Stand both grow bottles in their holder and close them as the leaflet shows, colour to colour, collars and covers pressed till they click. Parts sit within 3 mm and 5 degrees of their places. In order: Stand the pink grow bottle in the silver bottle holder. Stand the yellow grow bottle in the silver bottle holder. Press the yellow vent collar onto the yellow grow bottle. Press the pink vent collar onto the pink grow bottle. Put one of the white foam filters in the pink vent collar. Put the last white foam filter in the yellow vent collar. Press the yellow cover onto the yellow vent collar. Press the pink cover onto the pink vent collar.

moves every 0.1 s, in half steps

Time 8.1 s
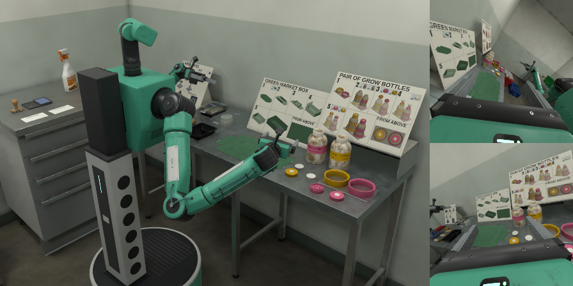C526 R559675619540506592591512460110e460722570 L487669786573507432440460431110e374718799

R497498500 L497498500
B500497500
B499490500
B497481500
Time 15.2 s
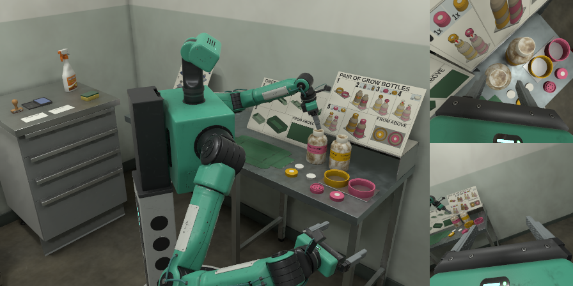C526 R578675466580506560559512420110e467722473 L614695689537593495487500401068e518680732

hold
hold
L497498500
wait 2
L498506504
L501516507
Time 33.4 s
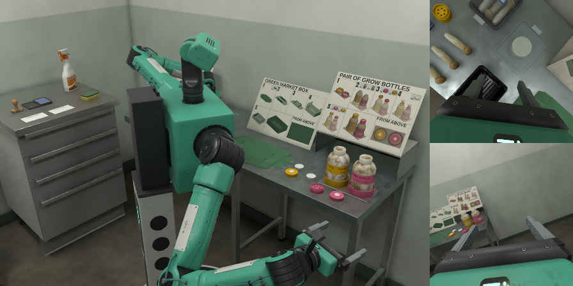C526 R577675467580506560559512420110e467722473 L488711786507593537598500480076e406623733

L428514582502476499500
L427514581500476500500
L425514582501478502500
L428514582501480502500e504514507
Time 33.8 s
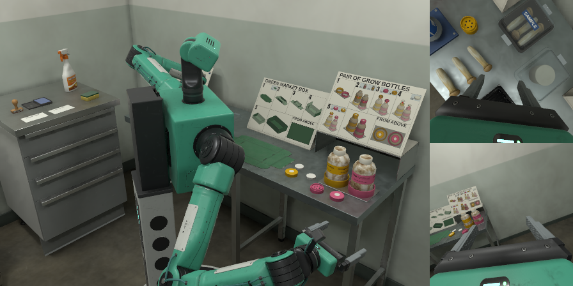C526 R577675467580506560559512420110e467722473 L472715804501592538600500498076e406622733

L429514581500480500500e505518509
L429514581502480499500e510518512
L428516582503482500500e514522517
L429518581501484502500e515530519
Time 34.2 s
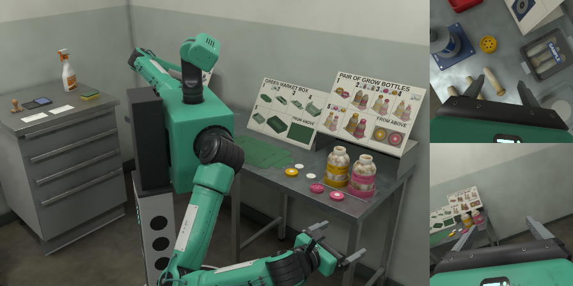C526 R577675467580506560559512420110e467722473 L456719822495592538599500513076e408627736

L432520579501488502500
L436520573500492500500
L452522558
L471520537
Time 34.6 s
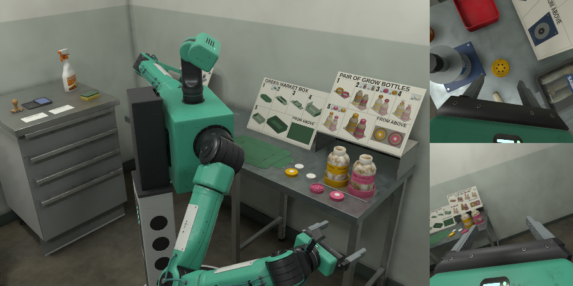C526 R577675467580506560559512420110e467722473 L443724838493593537598500520076e413634741

L486512517
hold
hold
hold
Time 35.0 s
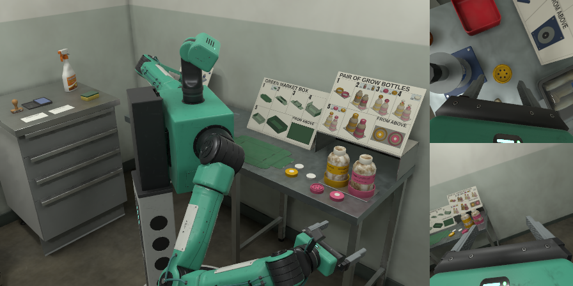C526 R577675467580506560559512420110e467722473 L441726841493592537598500519076e414636742

hold
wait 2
L503498497
L505498496
hold
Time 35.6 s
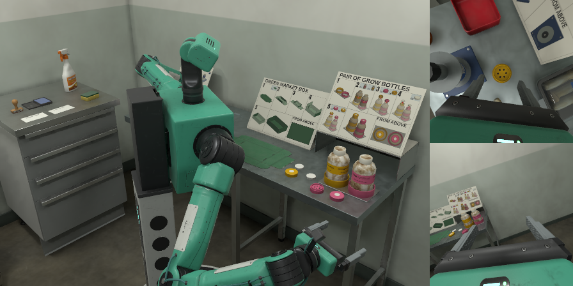C526 R577675467580506560559512420110e467722473 L442726840493592537598500519076e414636742

hold
L500508503
L499520508
L501534514
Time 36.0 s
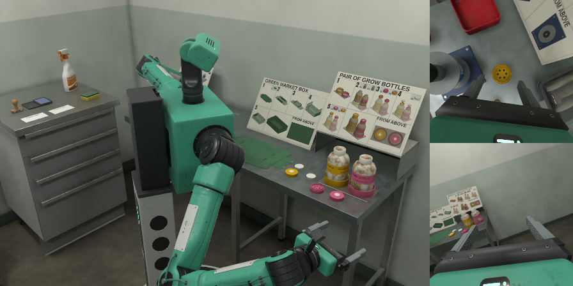C526 R577675467580506560559512420110e467722473 L442728841493592537598500519076e416637743

L501542520
L498544517
L499538511
L498526504
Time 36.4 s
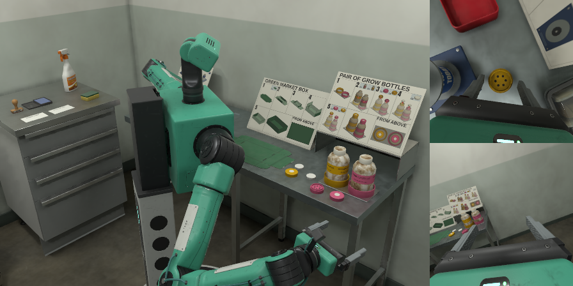C526 R577675467580506560559512420110e467722473 L442738845493593537598500519076e422643746

L500516500
L499506498
hold
hold
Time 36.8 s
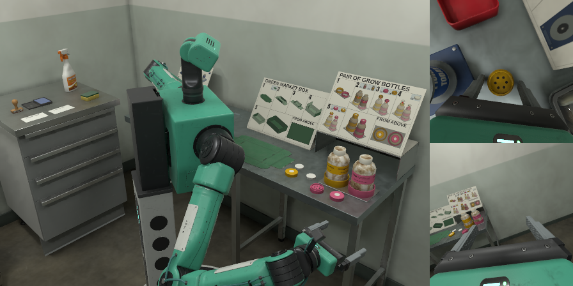C526 R577675467580506560559512420110e467722473 L441740846493592537598500519076e423644747

L499496498501500502466
L499498498
hold
hold
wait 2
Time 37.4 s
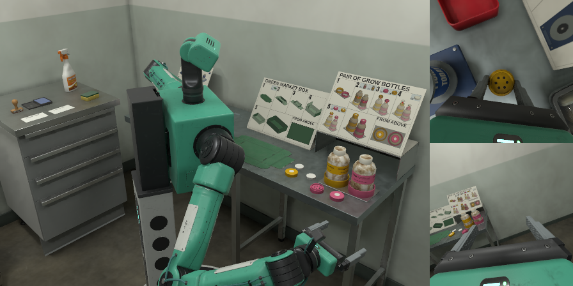C526 R577675467580506560559512420110e467722473 L441740846492592538598501519057e423644747

L503480497
L508460491
L519438476
L537428460e458464475
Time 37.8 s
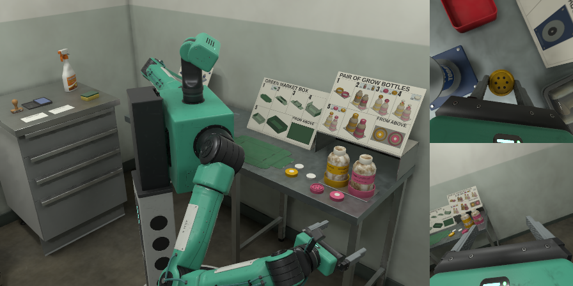C526 R577675467580506560559512420110e467722473 L444733843492592538598501519057e419640745

L554432446499506498500
L565444434499512498500
L571456426500514500500
L576464422500516500500
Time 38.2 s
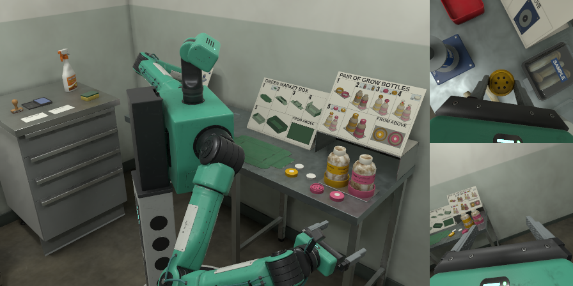C526 R577675467580506560559512420110e467722473 L457721830495592539599501512057e412631739

L576470422499516498500e483482486
L575474421499518498500e484488487
L575480418499520498500e490490490
L575482418499518498500
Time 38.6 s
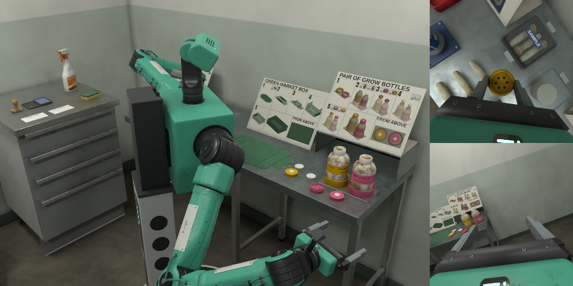C526 R577675467580506560559512420110e467722473 L473715813500592539600500499057e408627736

L577482417497520500500
L577484417497522500500
L577486417500522500500
L575488418500520500500
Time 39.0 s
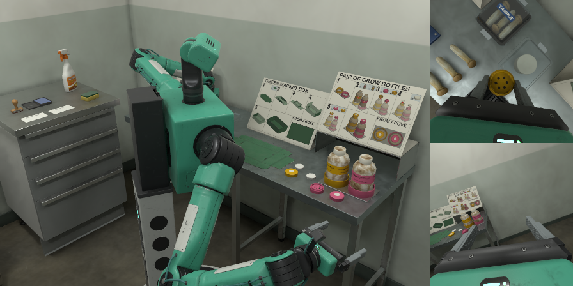C526 R577675467580506560559512420110e467722473 L490712795506592538599500483057e409626736

L574488416499522498500e509516511
L574488416499522498500
L574488416500524500500
L574490416500524500500
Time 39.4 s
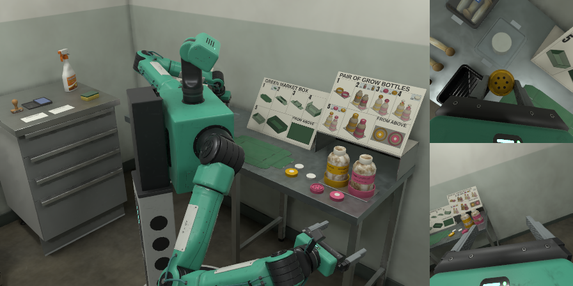C526 R577675467580506560559512420110e467722473 L506709776513592537594500467057e413630740

L574490416499524498500
L572490415497524500500
L572490415498522501500
L572490415500522500500
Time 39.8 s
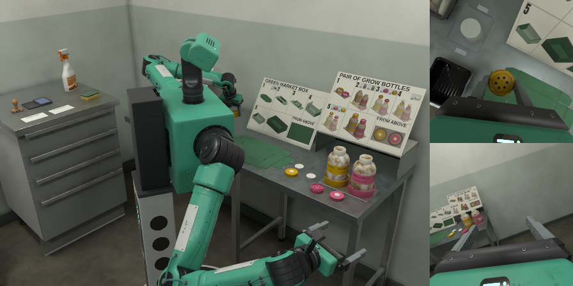C526 R577675467580506560559512420110e467722473 L523707758519592533587500451057e422638746

L574490414500524500500
L572490415500524500500
L571490416499524498500
L571490416499524498500
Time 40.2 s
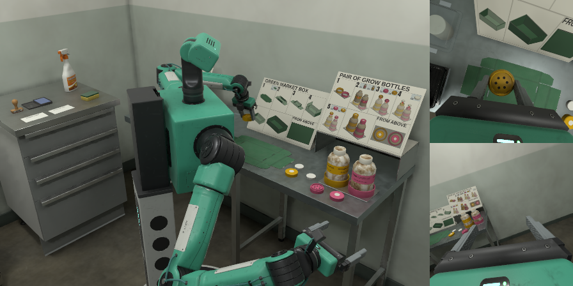C526 R578675467580506560559512420110e467722473 L539705739525592529577500436057e437652752

L570490415500522500500
L571490413500522500500e604560510
L572490415502522499500
L571490416502522499500
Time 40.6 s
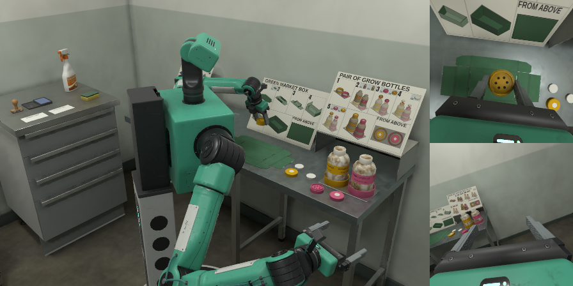C526 R578675467580506560559512420110e467722473 L555703720529592525565500424057e460665754

L570490415499522498500
L568490413499520498500
L568488413499520498500
L570488415500520500500
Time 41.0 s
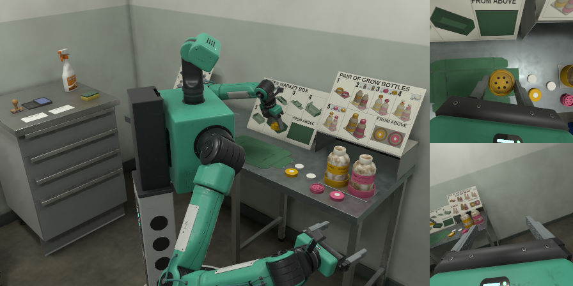C526 R578675467580506560559512420110e467722473 L571701701533592520552500414057e485675750

L568490413500520500500
L570490415499518498500e601512456
L568488416499516498500e597506451
L570488415500516497500e595500448
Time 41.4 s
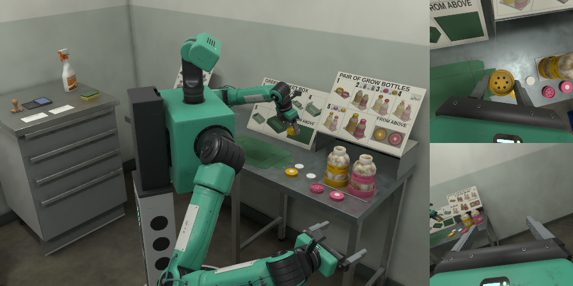C526 R578675466580506560559512420110e467722473 L587699682535592515540500408057e508678740

L568488416502516499500e591498444
L568488416500514500500
L568488416499508498500
L565488418
